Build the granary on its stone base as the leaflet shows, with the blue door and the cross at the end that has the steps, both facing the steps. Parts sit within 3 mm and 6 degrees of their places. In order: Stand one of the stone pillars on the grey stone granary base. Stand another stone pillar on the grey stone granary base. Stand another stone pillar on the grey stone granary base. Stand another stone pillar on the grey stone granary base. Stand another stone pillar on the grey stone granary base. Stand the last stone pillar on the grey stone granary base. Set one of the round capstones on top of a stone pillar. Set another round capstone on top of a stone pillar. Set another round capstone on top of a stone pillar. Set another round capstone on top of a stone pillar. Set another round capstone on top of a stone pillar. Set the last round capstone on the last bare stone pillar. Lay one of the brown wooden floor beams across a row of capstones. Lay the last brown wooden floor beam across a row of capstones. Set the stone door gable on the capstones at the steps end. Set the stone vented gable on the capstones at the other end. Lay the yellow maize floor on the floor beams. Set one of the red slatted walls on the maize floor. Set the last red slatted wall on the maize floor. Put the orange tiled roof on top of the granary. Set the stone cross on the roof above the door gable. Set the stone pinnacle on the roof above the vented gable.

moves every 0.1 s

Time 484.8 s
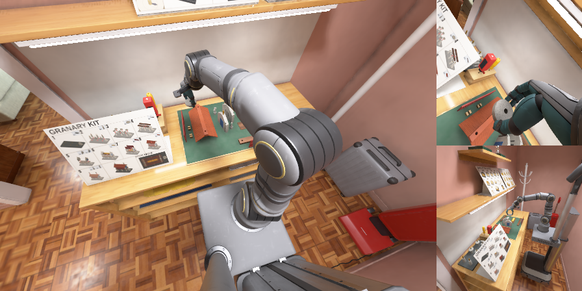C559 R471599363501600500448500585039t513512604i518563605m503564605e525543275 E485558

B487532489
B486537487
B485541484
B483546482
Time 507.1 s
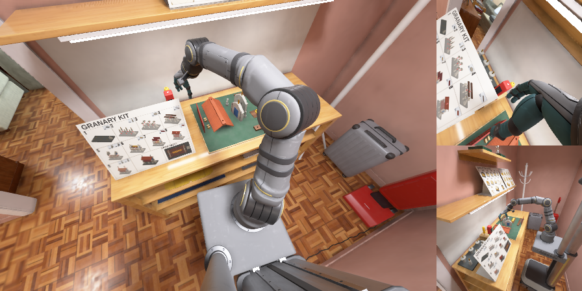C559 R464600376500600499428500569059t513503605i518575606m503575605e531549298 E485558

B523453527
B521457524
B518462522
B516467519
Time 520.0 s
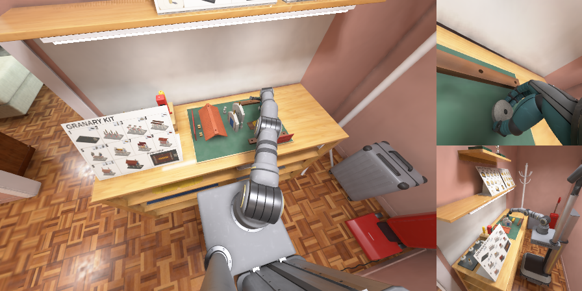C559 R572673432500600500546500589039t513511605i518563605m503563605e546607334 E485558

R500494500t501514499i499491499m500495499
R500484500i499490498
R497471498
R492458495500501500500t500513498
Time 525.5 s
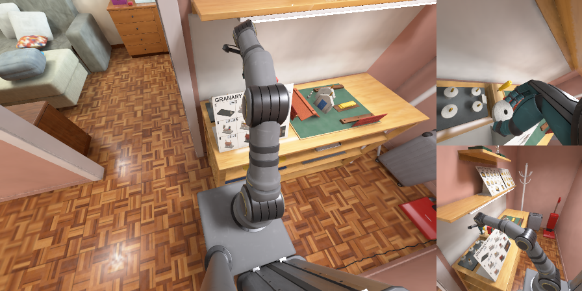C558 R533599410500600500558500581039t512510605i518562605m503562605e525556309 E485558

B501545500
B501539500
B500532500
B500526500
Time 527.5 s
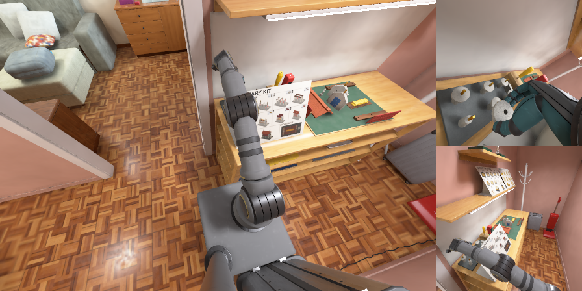C559 R523628420500600499579500562039t512510604i518562605m504562605e515575324 E485558

R485551514501513500500
R490542510500510500500
R494534506500506500500
R498524503
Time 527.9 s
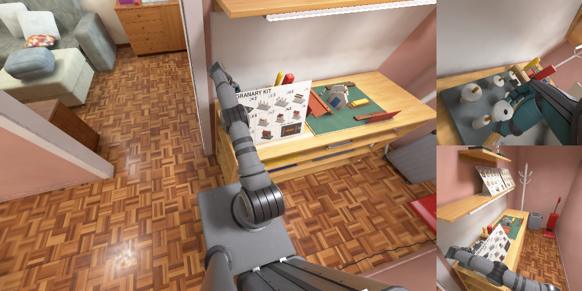C559 R519642424500600499586500551039t512510604i518562605m504562605e513591331 E485558

R499516501
R500509500
R500505500
R501502500
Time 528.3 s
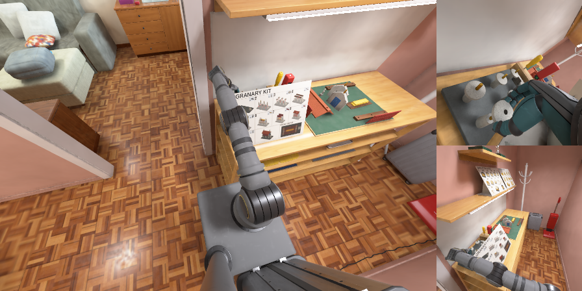C559 R519647424500600500586500551039t512510604i518562605m504562605e513594332 E485558

hold
R501500500
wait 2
R501500500501501500500
R501501499502501501500
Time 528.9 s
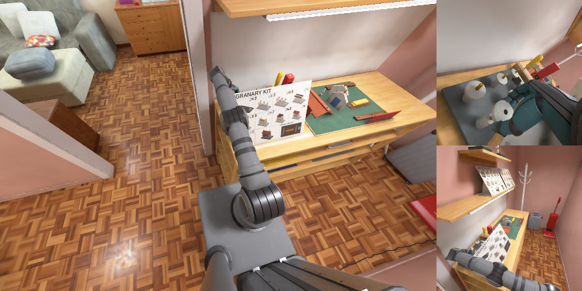C559 R519647424500600500586500550039t512510604i518562605m504562605e513594332 E485558

R502502499503500502500
R502503499t502514498m500495499
R501503499
R500504499
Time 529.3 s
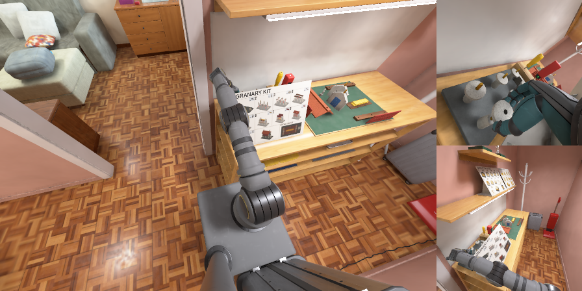C559 R519648424499600502586500550039t513510604i518562605m503562605e512590331 E485558

R500503499
R501503500
R501504500
R501506500
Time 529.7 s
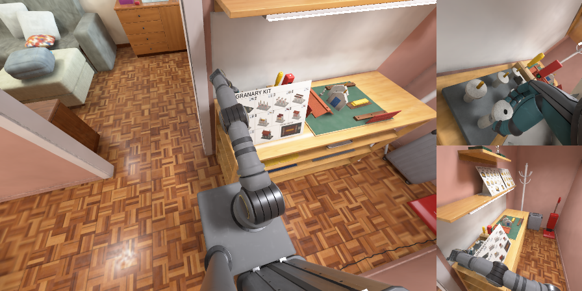C559 R519650424499600502586500550039t514510604i518562605m503562605e512590331 E485558

R500506500
R500506500
R500506500t500514498
R501507500
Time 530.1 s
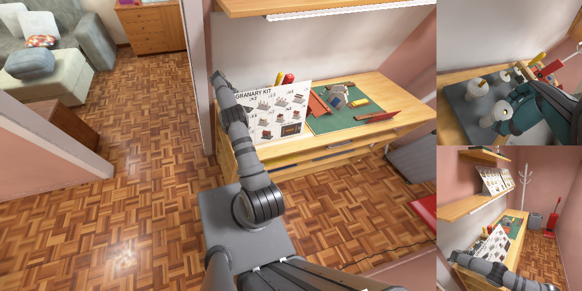C559 R519652424499600502586500550039t514510604i518562605m503562605e512591331 E485558

R501507500
R501507500
R500506500
R500506500
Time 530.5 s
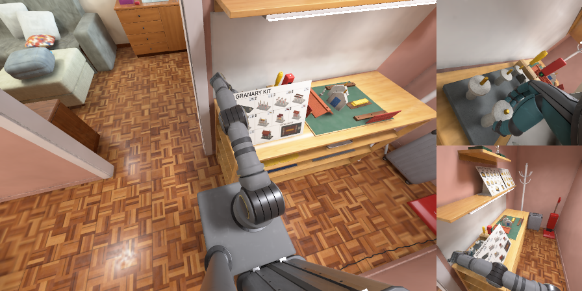C559 R519654424499600502586500550039t513510604i518562605m503562605e512592331 E485558

R500506500
R501507500
R501507500
R501507500
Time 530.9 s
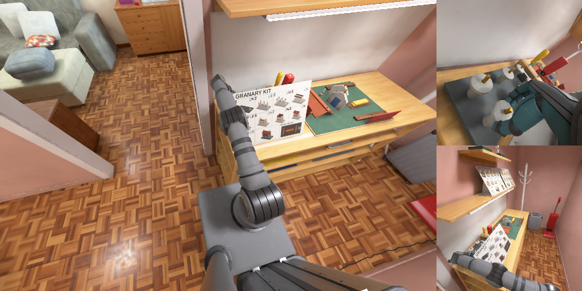C559 R519657424499600502586500550039t513510604i518562605m503562605e512593331 E485558

R500506500
R500506500
R500505500
Rt499514499
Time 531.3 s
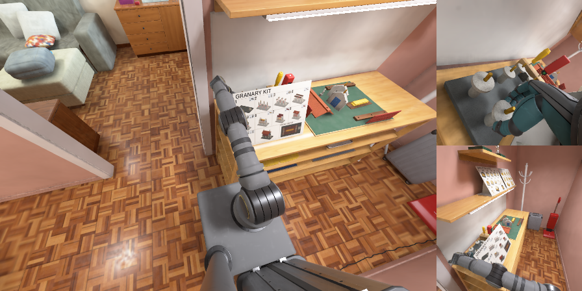C558 R519658424499600503586500550039t513510604i518561605m503562605e512594332 E485558

hold
hold
R500500500
hold
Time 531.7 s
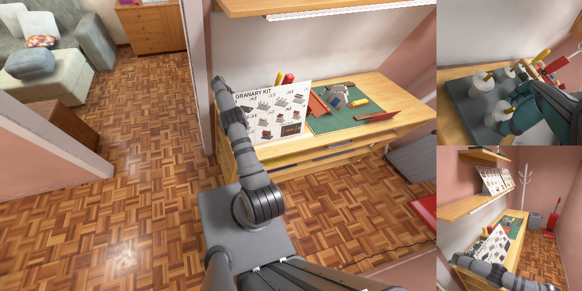C558 R519658424499600503586500550039t512510605i518561605m503562605e512595332 E485558

hold
hold
R500500500
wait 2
R501500500
Rt501510499i500494499m500497499
Rt500503500i500498500m500499500
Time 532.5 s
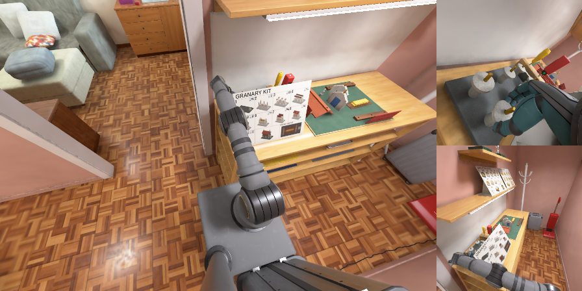C559 R519658424498600502586500550041t512509605i518562605m503563605e512595332 E485558

Rt500499500i500501500m500501500
Rt500499500i500501500m500501500
Rt500498500i500502500m500502500
Rt500498500i500503500m500503500
Rt500494500i500509500m500508500
Rt500493500i500511500m500511500
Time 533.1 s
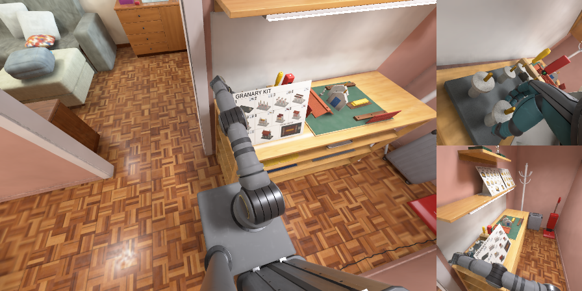C559 R519658424499600502586500550051t512505605i518568605m503568605e512595331 E485558

Rt501496500
Rt501500500
R500497500
R501489499
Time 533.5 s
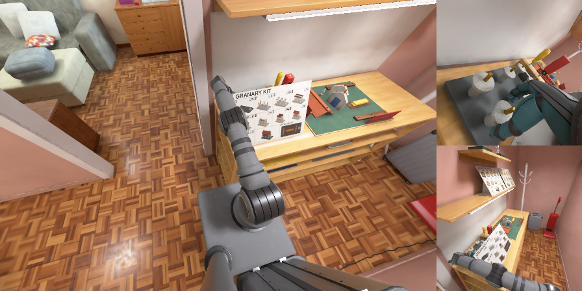C559 R519658424499600502586500550060t513503605i518575605m503575605e512595331 E485558

R502478498500498500500
R505463495500494500500
R508451492500490500500
R512441489499485500500
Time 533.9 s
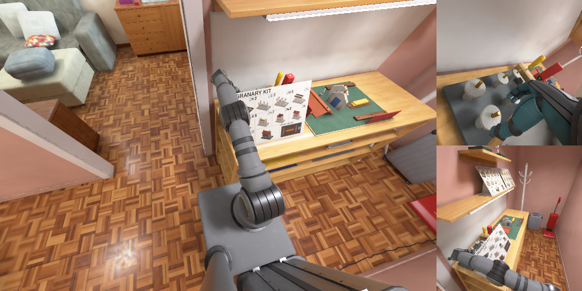C559 R520649423498600503584500555059t513503605i518575605m503575605e512586329 E485558

R514435486499481499500
R517433485499479499500
R517432484499477499500
R518432483499477500500
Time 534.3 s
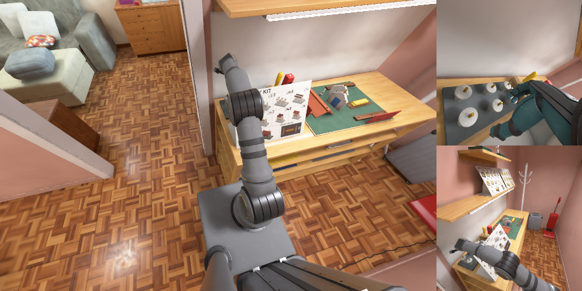C559 R525628419499600502570500571059t513503605i518575605m503575605e517568320 E485558

R518432483500477500500
R518433483500478500500
R517435484500480500500
R515442486499484499500
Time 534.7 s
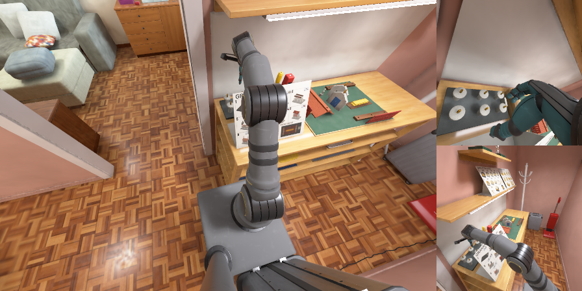C558 R530607413498600501550500586059t513503605i518575605m503575605e524557310 E485558

R513451489499488499500
R508468493499492500500
hold
R502494499
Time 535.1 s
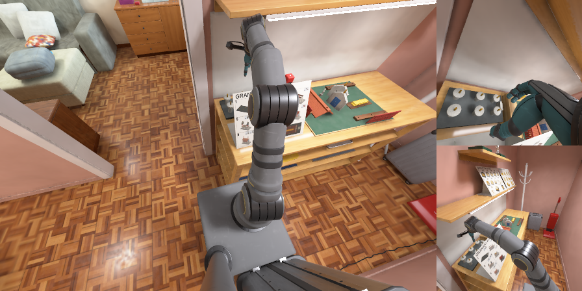C558 R533594411499600500540500591059t513503605i518575605m503575605e528554307 E485558

R501498500500500500500
hold
hold
B500499500
B500495500
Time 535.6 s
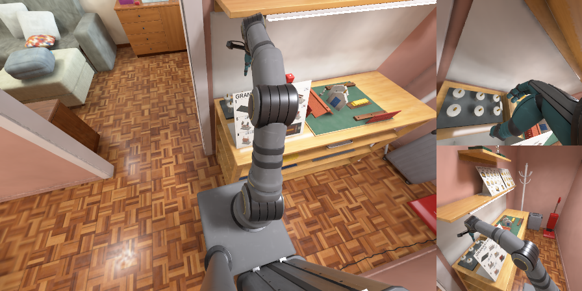C558 R533594410499600501540500591059t513503605i518575605m503575605e528554307 E485558

B500489500
B500484500
B500478500
B500473500
